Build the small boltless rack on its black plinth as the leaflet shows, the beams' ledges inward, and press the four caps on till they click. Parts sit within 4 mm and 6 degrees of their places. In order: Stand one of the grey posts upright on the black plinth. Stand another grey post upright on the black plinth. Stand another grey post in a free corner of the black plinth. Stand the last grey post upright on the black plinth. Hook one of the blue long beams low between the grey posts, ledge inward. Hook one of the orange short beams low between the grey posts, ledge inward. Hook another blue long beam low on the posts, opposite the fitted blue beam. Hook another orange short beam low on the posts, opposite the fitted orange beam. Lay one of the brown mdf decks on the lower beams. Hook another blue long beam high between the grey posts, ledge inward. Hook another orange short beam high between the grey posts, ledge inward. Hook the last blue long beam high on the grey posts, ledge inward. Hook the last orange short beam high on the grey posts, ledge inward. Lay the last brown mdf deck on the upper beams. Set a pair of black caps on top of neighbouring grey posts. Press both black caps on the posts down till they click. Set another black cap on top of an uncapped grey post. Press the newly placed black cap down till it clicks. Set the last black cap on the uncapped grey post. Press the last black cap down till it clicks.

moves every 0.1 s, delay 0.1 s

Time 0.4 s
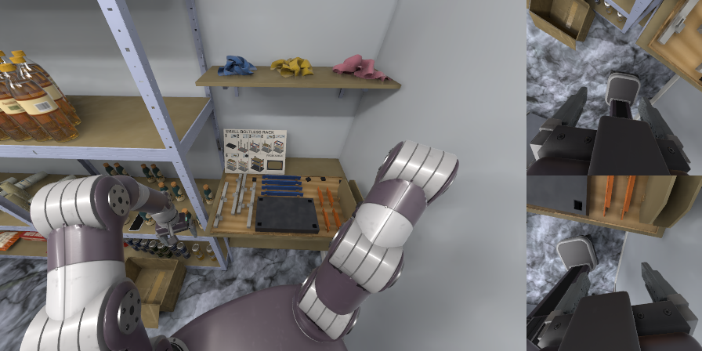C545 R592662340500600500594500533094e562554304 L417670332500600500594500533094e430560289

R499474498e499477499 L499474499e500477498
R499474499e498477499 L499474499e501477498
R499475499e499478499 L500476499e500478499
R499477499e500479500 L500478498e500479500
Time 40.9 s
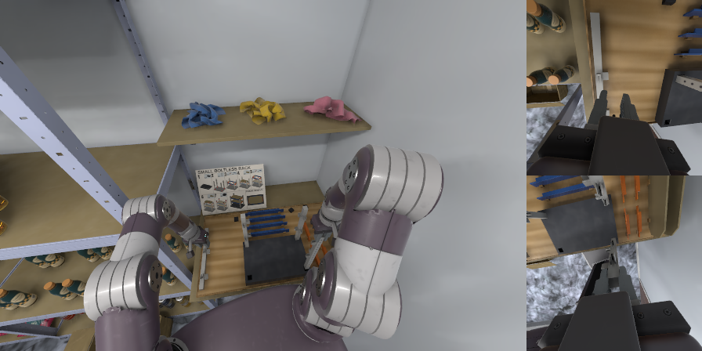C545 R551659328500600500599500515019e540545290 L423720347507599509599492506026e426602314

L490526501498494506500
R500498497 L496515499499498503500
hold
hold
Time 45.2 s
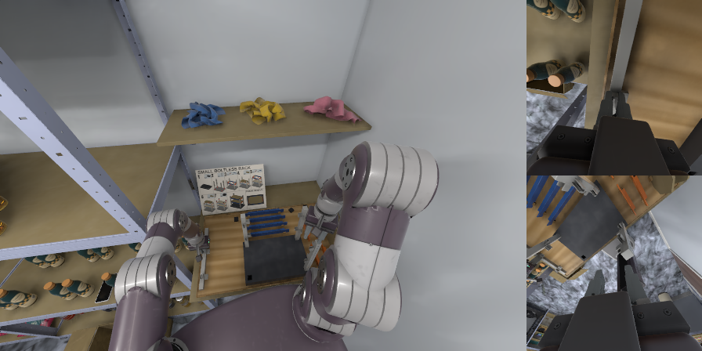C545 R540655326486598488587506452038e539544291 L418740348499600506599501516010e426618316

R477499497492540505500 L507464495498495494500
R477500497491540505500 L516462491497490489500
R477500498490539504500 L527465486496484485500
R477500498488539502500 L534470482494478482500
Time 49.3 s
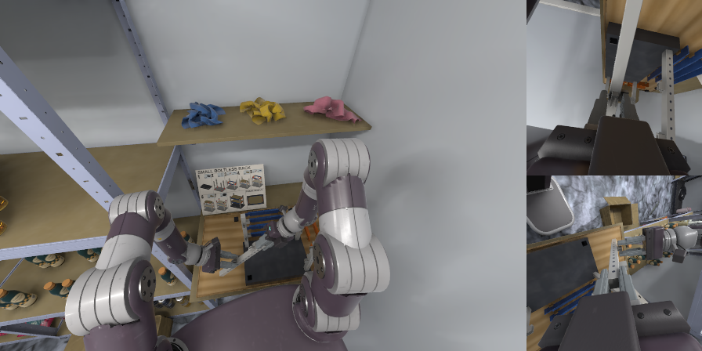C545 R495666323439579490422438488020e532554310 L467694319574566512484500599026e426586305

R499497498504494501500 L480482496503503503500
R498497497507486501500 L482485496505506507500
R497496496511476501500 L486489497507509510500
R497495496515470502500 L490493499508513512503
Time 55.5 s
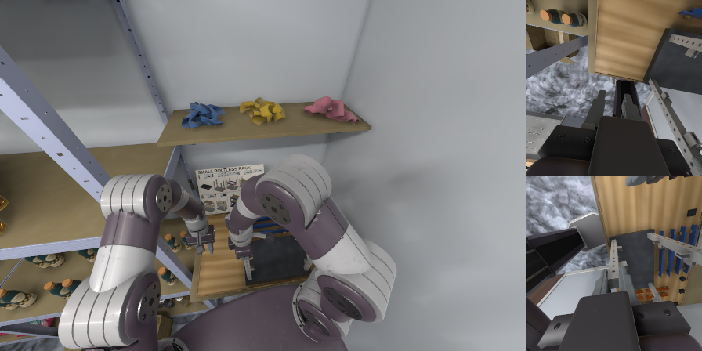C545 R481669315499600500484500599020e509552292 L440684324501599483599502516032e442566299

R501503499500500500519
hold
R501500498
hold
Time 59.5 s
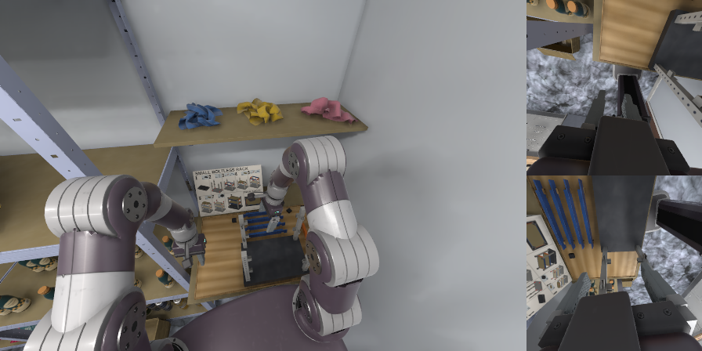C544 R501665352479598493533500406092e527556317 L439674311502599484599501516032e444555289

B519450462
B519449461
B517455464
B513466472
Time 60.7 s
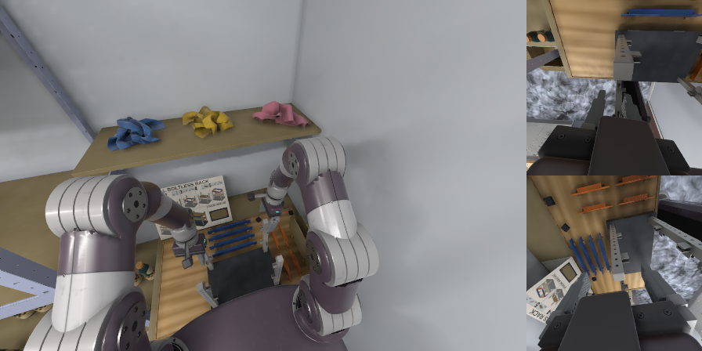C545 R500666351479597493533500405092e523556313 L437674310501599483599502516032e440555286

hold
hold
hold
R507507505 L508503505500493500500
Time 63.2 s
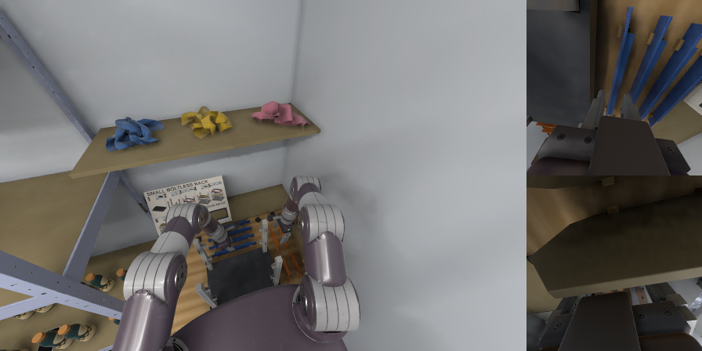C545 R519729369479598493532500405092e533610345 L456732352523597509467499595032e443613317

hold
R498508499501500500500 L502508500
R496517500 L504517502501500499500
R495520499 L504519502
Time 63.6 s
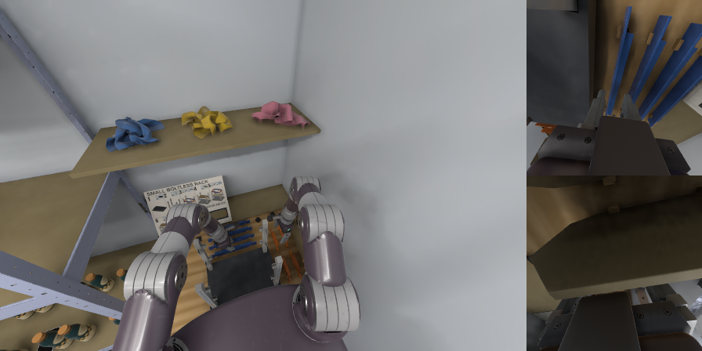C545 R519731370479598494532501405092e533611345 L456733353523597509467499594032e443614317

R495518499 L504517501
R495517498 L504516500
R496514497 L504514500
R498507498 L502508500
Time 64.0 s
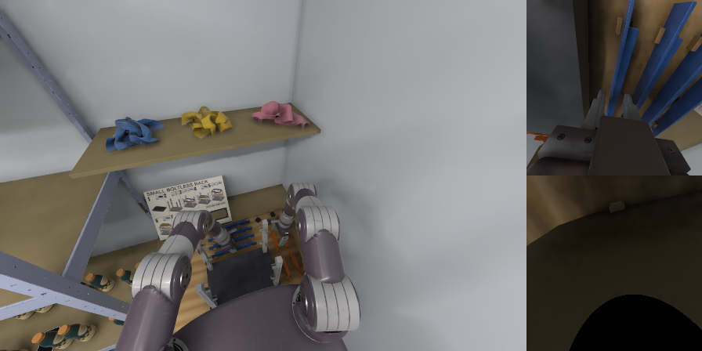C545 R517740369479598493532500405092e531621345 L458742353524597509467499595032e445624317

R499502499
hold
hold
hold
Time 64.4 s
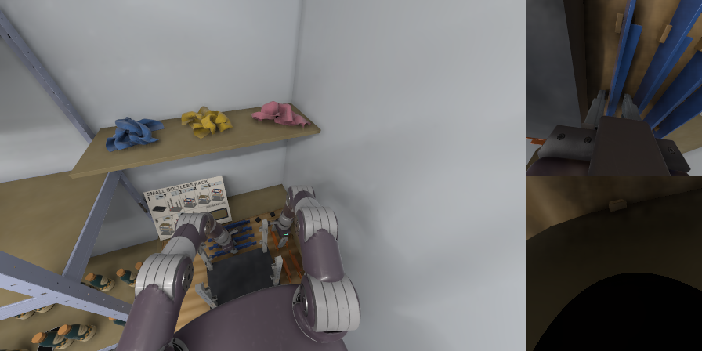C545 R517742370479598494532501405092e531622345 L459744354524597509467499595032e445625317

R500498498500500500460 L499499498500500500468
R500498498500500500460
R499499499500500500490
R499499499500500500490
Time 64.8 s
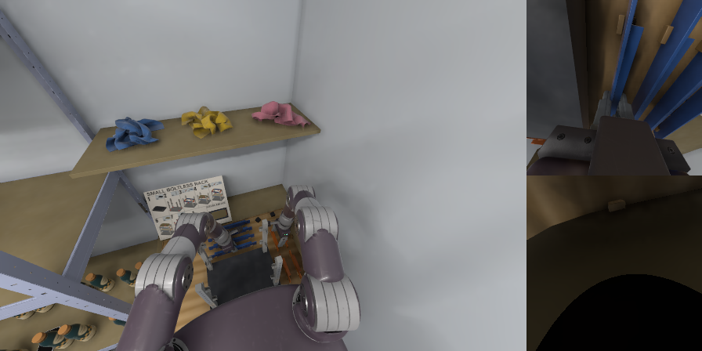C545 R517742370479598494532501405085e531622345 L458744354524597509467499595015e445625317

R499499499501500500490
hold
hold
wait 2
L499487500
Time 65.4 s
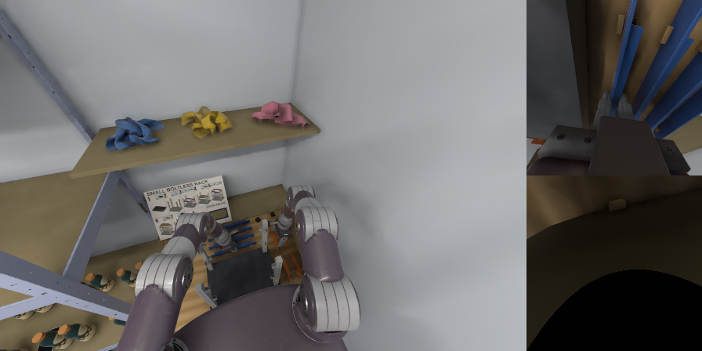C545 R517742370479598494532501405085e531622345 L459744354524597509467499595015e445625317

L500473500500499500500
R500499499500500500500 L500460502500496500500
L501453503500493500500
L502446505500488500500
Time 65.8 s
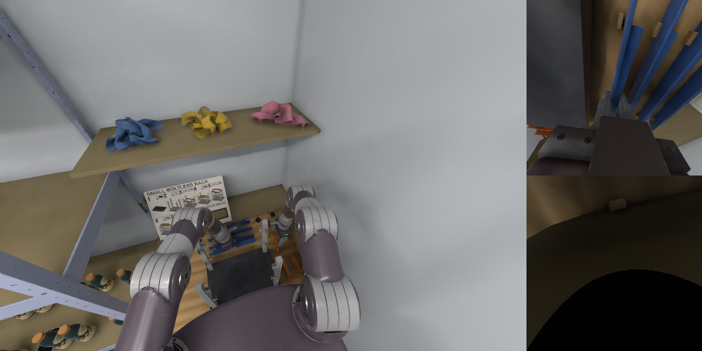C545 R517742369479598494532501405085e531622345 L459734354524597510465499594015e445616317

L504443506500483500500
L507444503499481500500
L511448497499482500500
L512457487500486500500
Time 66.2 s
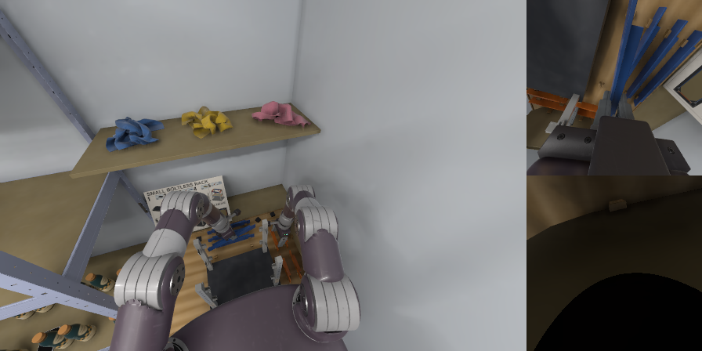C545 R517742370479598494532501405085e531622345 L461709357520597516442499582015e449589313

L511467476500490499500
L508477465499496499500
L504484456499502500500
L503489447499508500500
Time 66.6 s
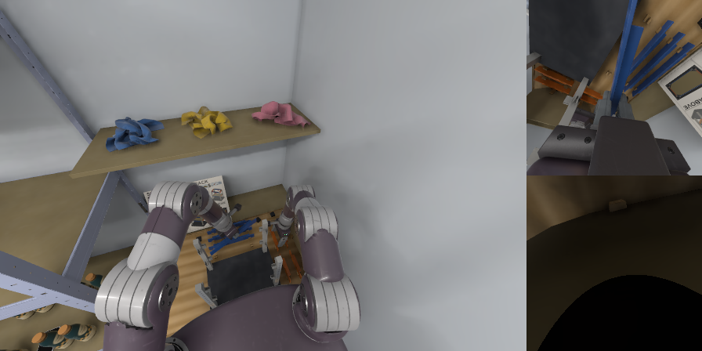C545 R517742370479598494532501405085e531622345 L465696347519596519434499575015e451576304

L505493441499513500500
L512498440499517500500
L520502442500519500500
L524507449500519500500
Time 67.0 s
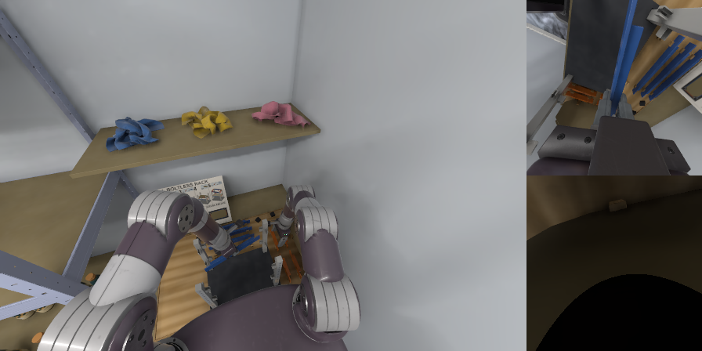C545 R517742370479598494532501405085e531622345 L469694324521597514450498586015e454573289

L523511457499516499500
L516514469499510499500
L509515481
L503510490
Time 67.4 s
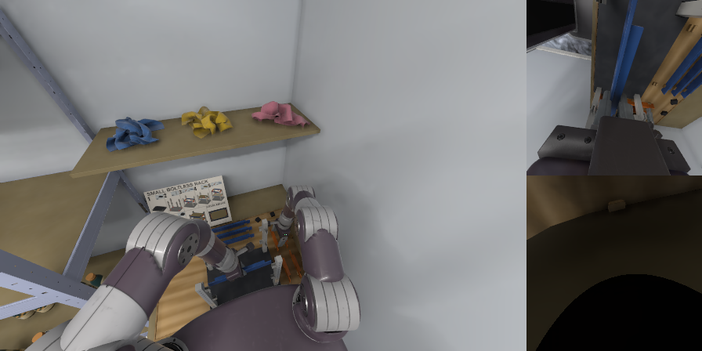C544 R516742370479598494532501405085e530622345 L477698310524597510466499594015e457576282

hold
hold
hold
hold
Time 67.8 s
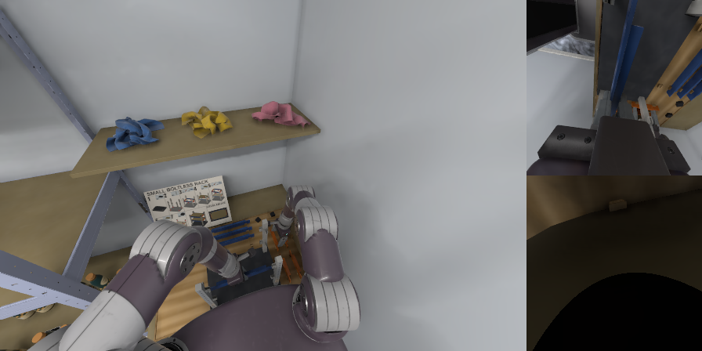C545 R517742370479598494532501405085e531622345 L478701307524597509467499594015e458579281

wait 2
L502500497500499500500
L504502495500498500500
L504503493500497500500
L502502491500497500500
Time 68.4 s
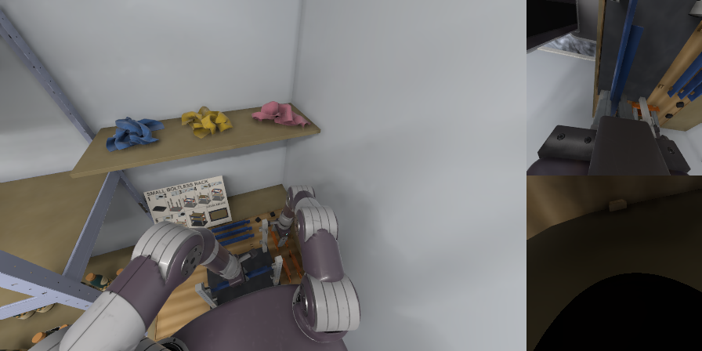C545 R517742370479598494532501405085e531622345 L480702306524597510465499594015e458579280

L500501492500498500500
L498500493
L498500495
L498500496500501500500
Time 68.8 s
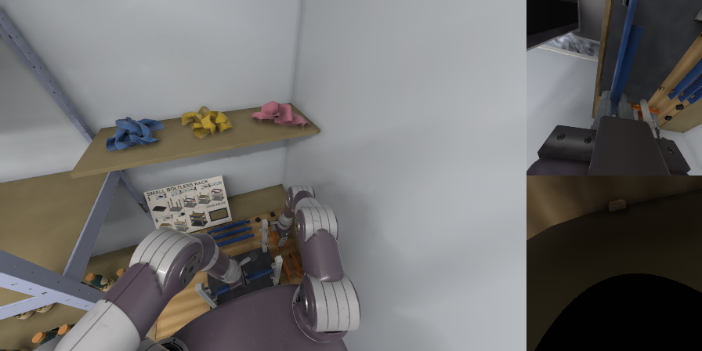C545 R517742370479598494532501405085e531622345 L480702304523597510463499593015e458580277

L499500495500502500500
L500500494500504500500
L501500495500504500500
L501500496
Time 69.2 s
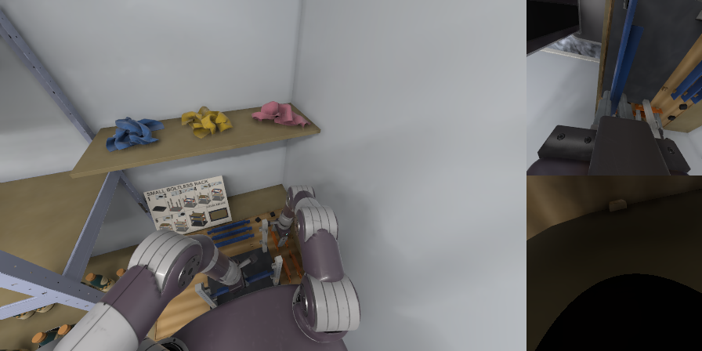C545 R517742370479598494532501405085e531622345 L480703302524597509467499594015e458581277

L501502497500501500500
L500503498
L500505499
L500506499
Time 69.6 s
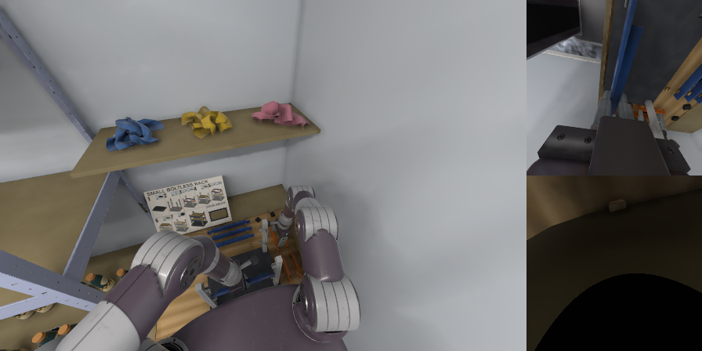C545 R517742370479598494532501405085e531622345 L480704302524597509468500595015e459582277

L499504499
L499501499
hold
hold
R499486499 L500503498e502504503
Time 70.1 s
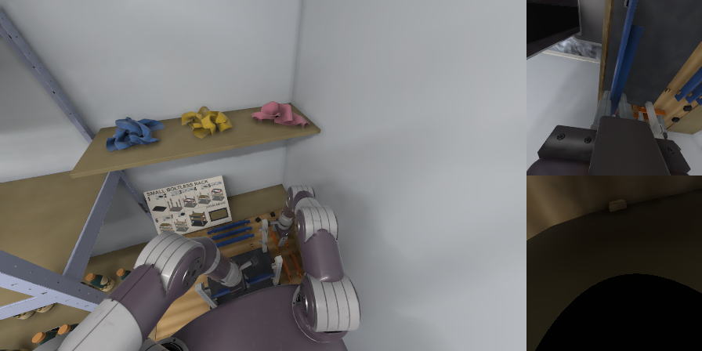C545 R517742370479598494532501405085e531622345 L480706302524597509468499595015e459583277

R499471499e500489500 L500507498e502507505
R501459503501496499500 L499507499
R503452506502492499500 L499504499501500500513
R503445506502485499500 L499501498
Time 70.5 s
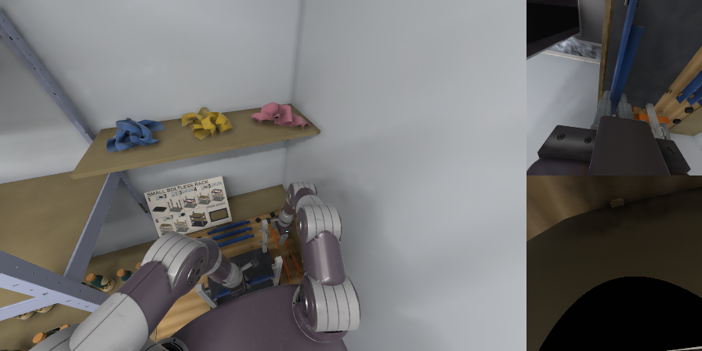C545 R517730371480598495536502407085e531609343 L480710302524597508468500595015e459587278

R502440505502478499500
R499438502502474499500
R496438497502471499500 L499497499
R493438493502469499500 L496487498
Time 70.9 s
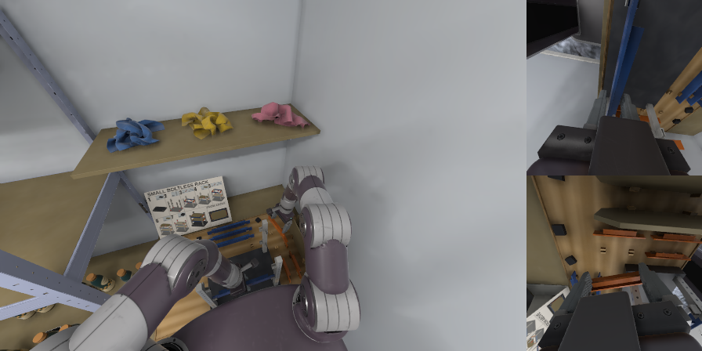C545 R518708373482598493559505420085e530593340 L480710302524597509468499595028e459587278

R492438490503469500500 L493476497
R490438487503469500500 L491473502
R489439485502468499500 L489478508
R489440483501466498500 L487489519
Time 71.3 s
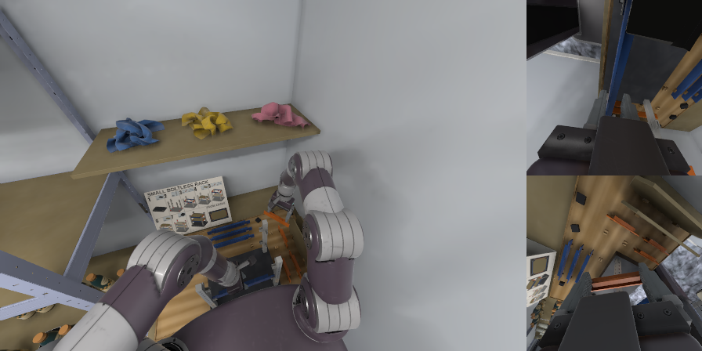C544 R514679369488599492591508459085e527569327 L477701303524597510468499595028e457577278

R489443480501465497500 L485499530499500500503
R489454474501463497500 L482510541
R488467467501461496500 L480518550
R487486459501461496500 L479523553
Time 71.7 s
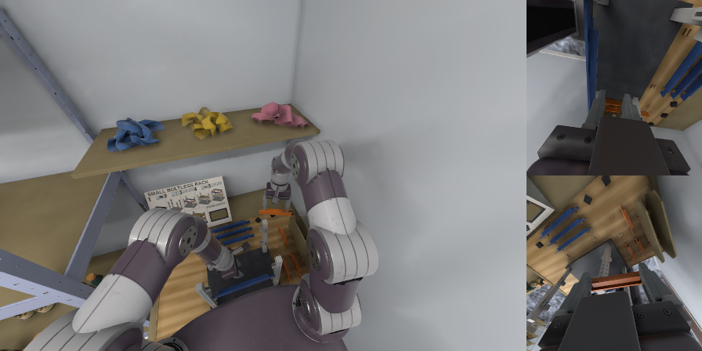C544 R510658359497600491599504511085e523556311 L470702317524597508468500595031e452581294

R487503452501461496500 L478524553
R487516450500461496500 L477524553
R487523450500461496500 L476524553
R485528453500461497500 L475525553
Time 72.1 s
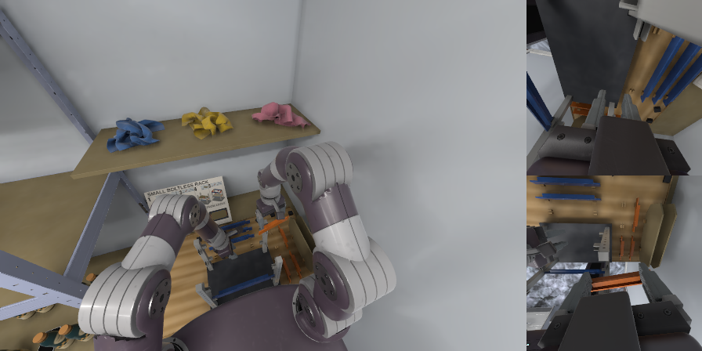C545 R505661340508600495578497563085e519553301 L461713340524597508468501595031e445594311

R483531457500460497500 L476525552
R482533463500460497500 L481526544
R482535470499460497500 L487527534
R484537482498461496500 L495527521
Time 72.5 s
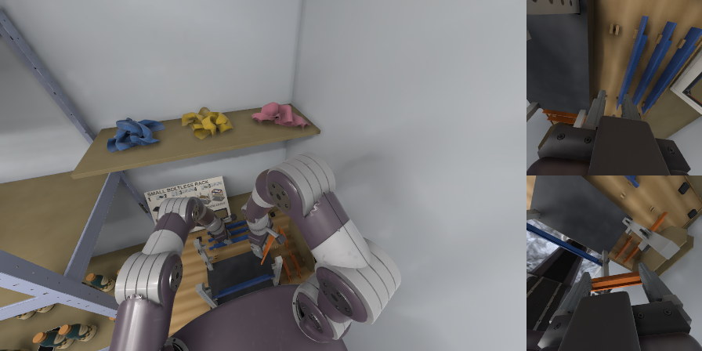C545 R498675323515599502530493595085e509558298 L452724359525597508468501595031e440612318

R487538494496462496500 L502524511
R494539506496466495500 L504514504
R501538513496472496500 L503505501
R506531512498482497500
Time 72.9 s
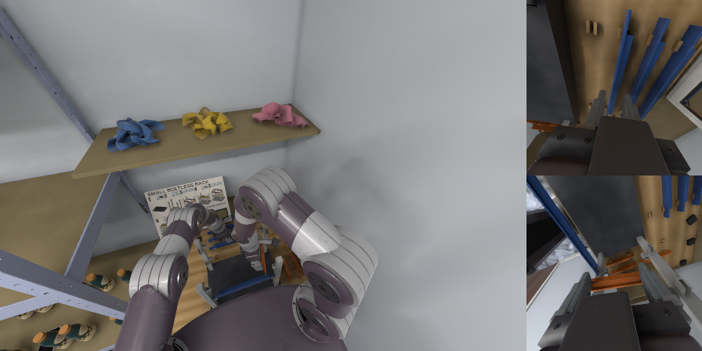C545 R494691323520598506479498598085e498571306 L452733364525597508468500595031e441620318

R508523507
R506512502501498500500 L501498499
hold
hold
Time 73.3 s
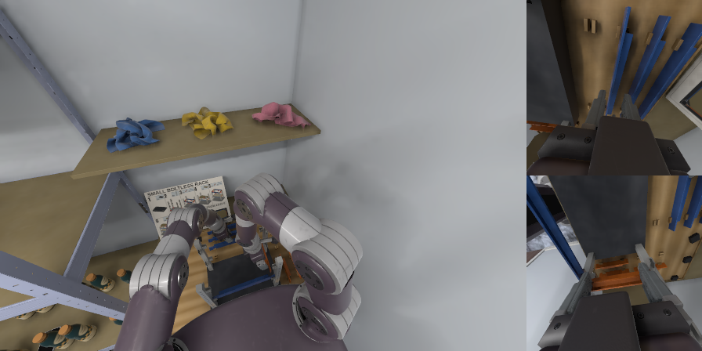C545 R496700326521597507468500595085e497577308 L452733364524597509468500595031e440620318

hold
hold
hold
hold
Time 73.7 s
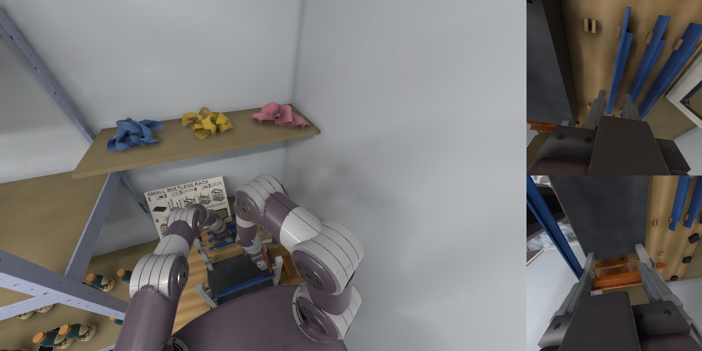C545 R496700326521597507468500595085e497577308 L452733364524597509468499595031e441620318

hold
hold
hold
R503501499499503500500 L503508500500499500500
R505502499499506500500e498501510 L506517501e502511501
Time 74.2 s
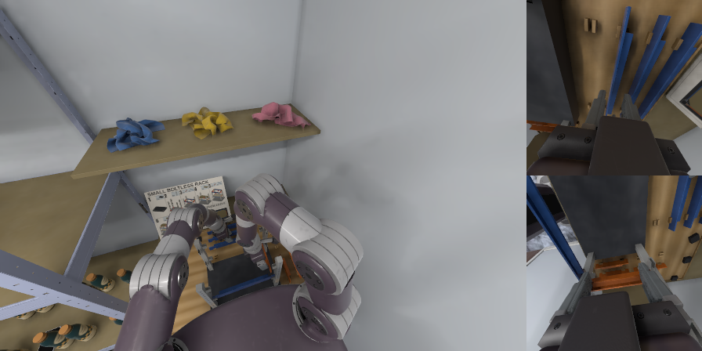C545 R496700326521597507468500595085e497577308 L452733364524597509467499595031e440620318

R507503501500507500500 L507520501e505521502
R508503502500506500500 L505518501e504522498
R507502502500504500500 L504516501e503522495
R504501502500502500500 L504514499e503520496
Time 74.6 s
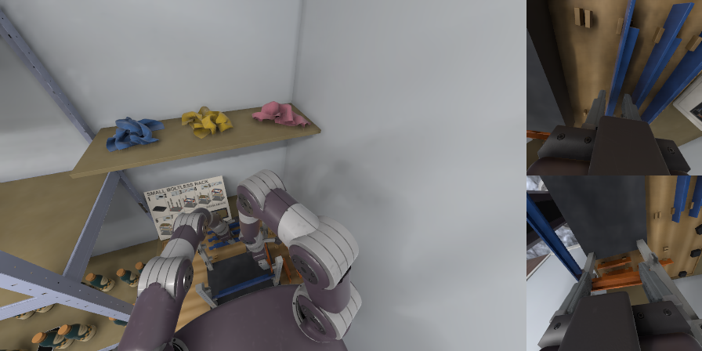C545 R499701327521598504477501597085e498577312 L455741365524597509467500594031e442629318

R502499502 L503508498e502511497
R502499502501498500500 L501502499501500501469e501505499
R503500501501495500500 Le501501500
R504500499500493500500
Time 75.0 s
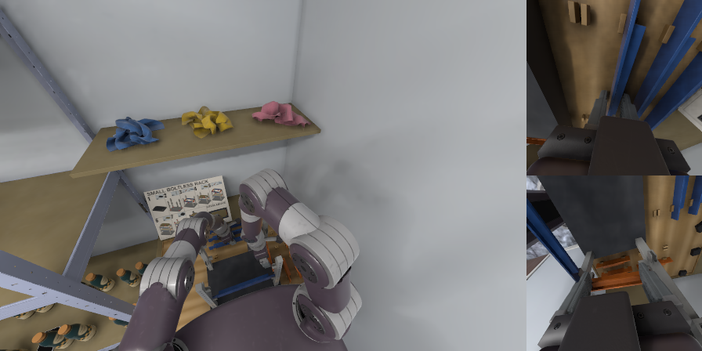C545 R500701329521598505475500597085e499577312 L455743365524597509467499594015e443632317

R504500498500493500500 L500499499
R503500498500495500500
R502502498
R501504498
